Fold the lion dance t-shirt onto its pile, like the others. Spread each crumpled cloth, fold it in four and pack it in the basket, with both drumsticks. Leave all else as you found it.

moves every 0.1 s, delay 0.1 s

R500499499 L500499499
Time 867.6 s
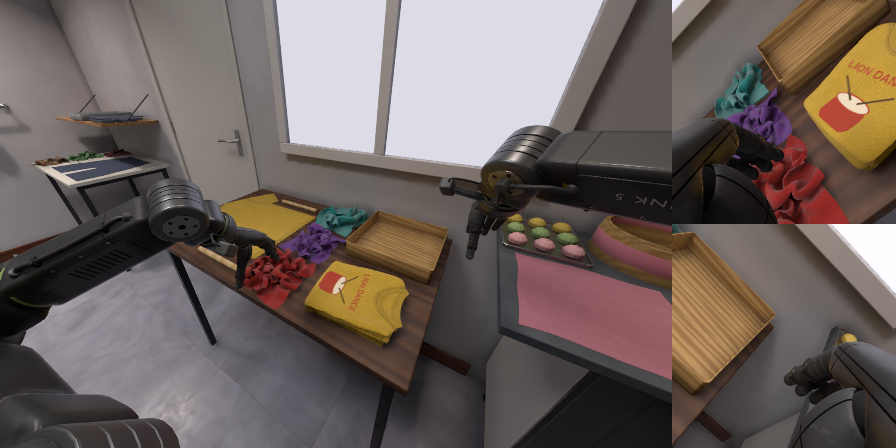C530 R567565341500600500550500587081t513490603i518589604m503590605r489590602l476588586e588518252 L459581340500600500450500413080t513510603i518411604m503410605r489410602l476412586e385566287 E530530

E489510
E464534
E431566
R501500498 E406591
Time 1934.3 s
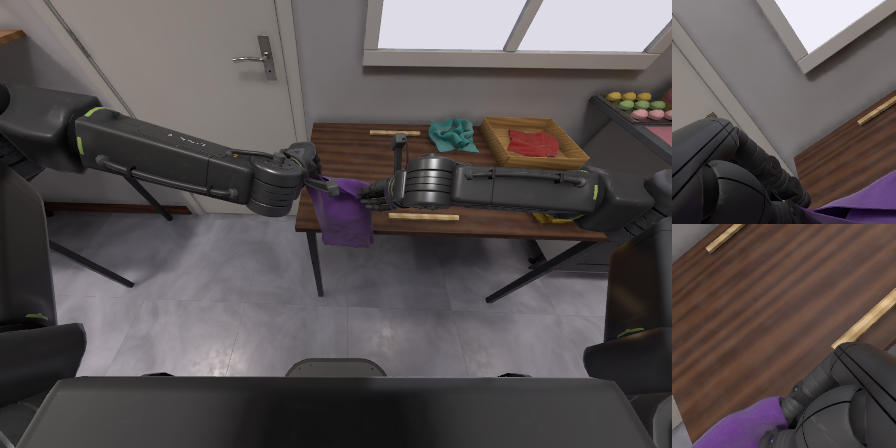C554 R515596340423553536564557552000t512531605i517542606m503541607r490538603l477540591e604557290 L488586345518589542499542409000t511465605i521459605m503459607r490462602l477460592e409531298 E500554

R500509525 L500509525e505504505
R500511527 L499511527
R500513528 L499513528
R500516528 L499516528
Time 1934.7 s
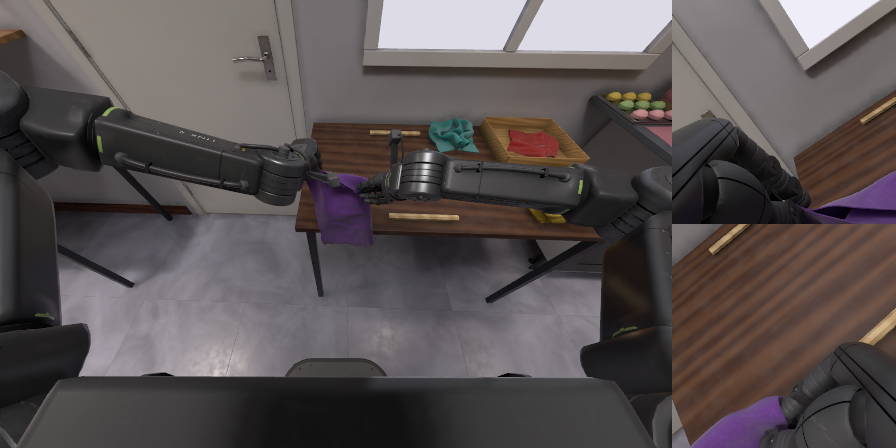C554 R515599346423553536564557552000t512531605i517542606m503541607r490538603l477540591e602558291 L488588351517589541500542409000t511465605i521459605m503459607r490462602l477460592e411532300 E500554

R500518529 L499517529
R500519530 L499519529e509514508
R500520531 L499520530e512514509
R500521531 L500521531
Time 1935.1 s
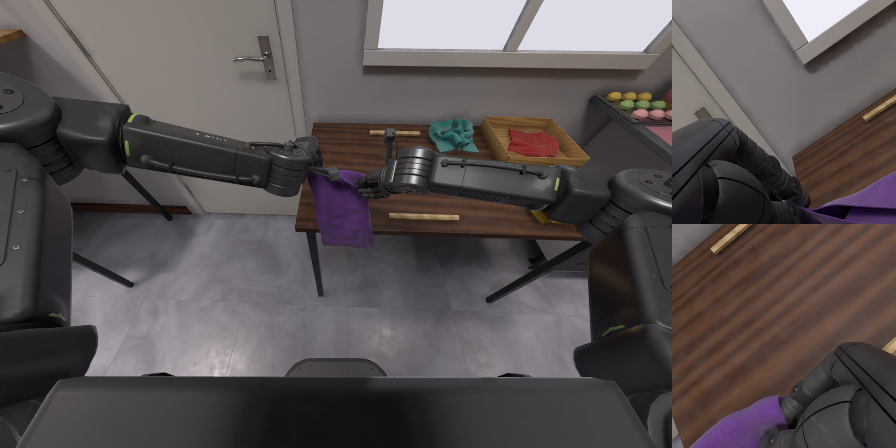C554 R515604357423553536564557552000t512531605i517542606m503541607r490538603l477540591e599560293 L488594361517589541500542409000t511465605i521459605m503459607r490462602l477460592e413536302 E500554

R501521531 L499521531
R500521530e484506510 L499521530
R500521530 L499520530
R500519529 L499519529
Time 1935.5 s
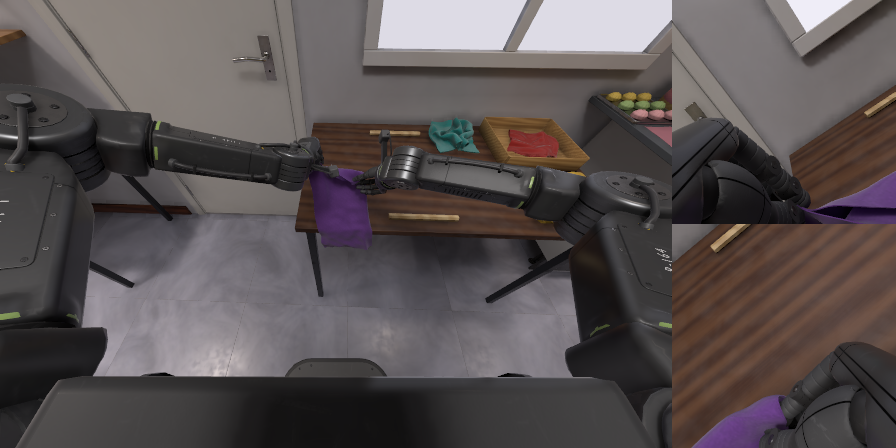C554 R515611366423553536564557552000t512531605i517542606m503541607r490538603l477540592e595563296 L488601371517590541500542409000t511465605i521459605m503459607r490462602l477460592e416541304 E500554

R500519528 L500518528e516516508
R500517527 L500517527e516513507
R500516526 L500516525
R501514524 L500514523
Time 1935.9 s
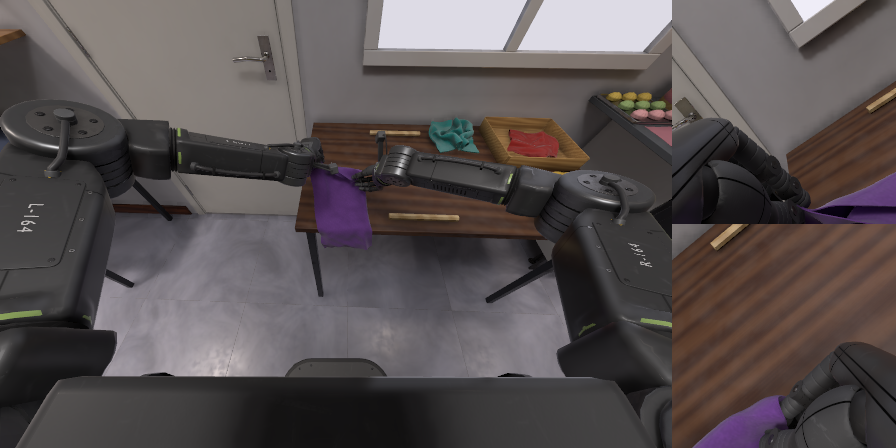C554 R515617375423553536564557552000t512531605i517542606m503541607r490538603l477540591e589565299 L488607380517590541500542409000t511465605i521459605m503459607r490462602l477460592e420546306 E500554

R500513522 L499512521
R500510519 L499510519501500500500
R500509516 L499508516
L500505511
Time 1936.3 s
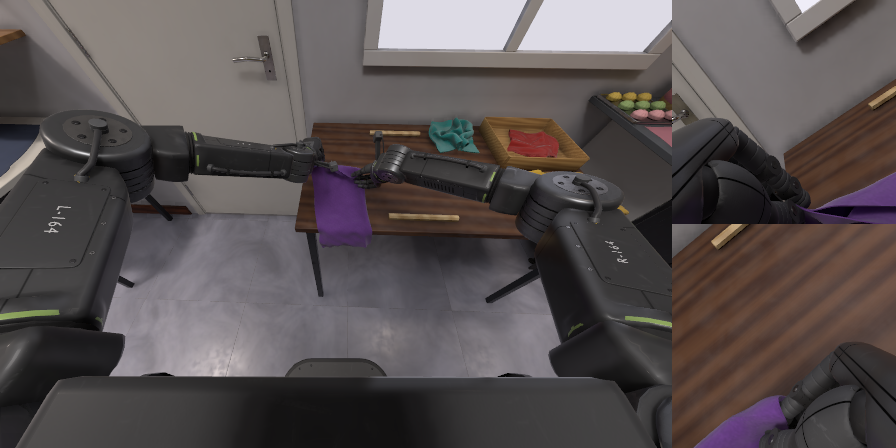C554 R515622383423553536564557552000t512531605i517542606m503541607r490538603l477540591e584568301 L488611387517589541500542409000t511465605i521459605m503459607r490462602l477460592e424549308 E500554

R500503505
hold
hold
hold
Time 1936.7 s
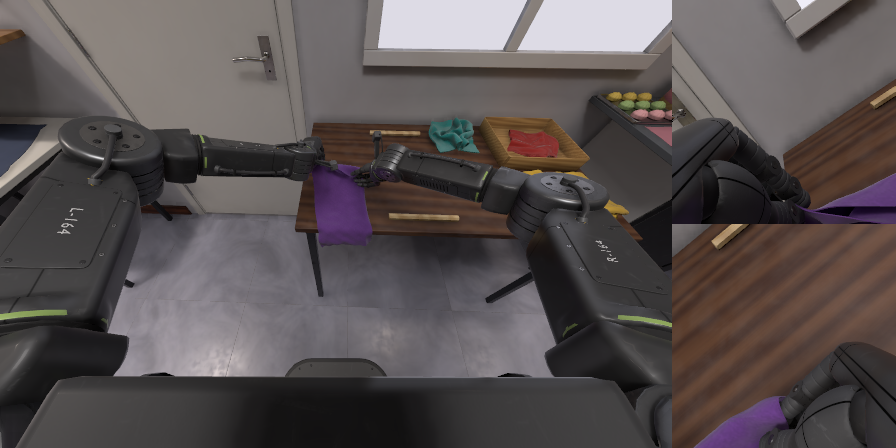C554 R515623385423553536564557552000t512531605i517542605m503541607r490538603l477540591e582569302 L488612390517589542500542409000t511465605i521459605m503459607r490462602l477460592e426551308 E500554

R500499499
hold
hold
hold
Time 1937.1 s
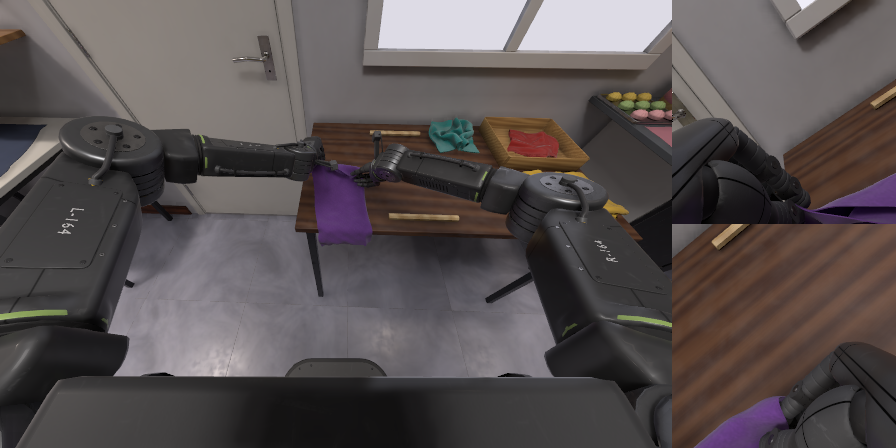C554 R515623386423553537564557552000t512531605i517542605m503541607r490538603l477540591e582569302 L488612390517589542500542409000t511465605i521459605m503459607r490462602l477460592e426551308 E500554

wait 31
R500500502 L500500502
R501500506 L501501506
R501501511 L502502511
R502501515 L503502515
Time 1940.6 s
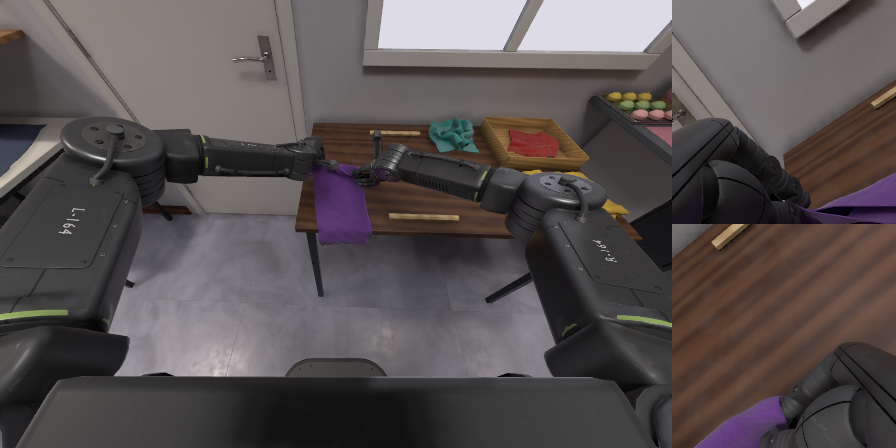C554 R515623386423553536564557552000t512531605i517542606m503541607r490538603l477540592e581569302 L489613391517589542500542409000t511465605i521459605m503459607r490462602l477460592e427552309 E500554

R503502517 L503502517e518505504
R503502518 L503502518e520505504
R503502518 L503503518
R502501518 L503502518
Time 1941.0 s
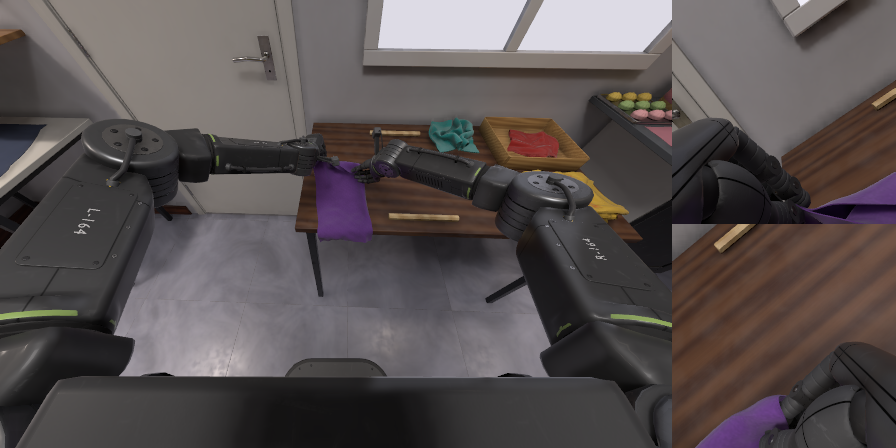C554 R516624391423553536564557552000t512531605i517542606m503541607r490538603l477540591e578569303 L490614396517589541500542409000t511465605i521459605m503459607r490462602l477460592e431553309 E500554

R503501516 L502502516
R502501513 L502501512
L501500508
hold
